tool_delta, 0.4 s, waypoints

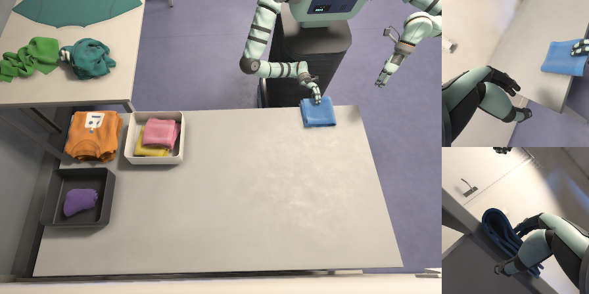R 394 1034 700, 13 45 -88, 7 -89 -45, 63, tips 13 2 105, 18 78 106, 4 78 105. L 592 855 683, 0 100 0, 47 0 88, 36, tips 13 -15 105, 18 -64 105, 3 -63 105. Base. Camera 1797, -3 91 42, 100 3 0

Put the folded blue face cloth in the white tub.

R498505511494500500491t500504500i500497500m500498500 L500500500500500500501t500500500i500499500m500500500 B500500500
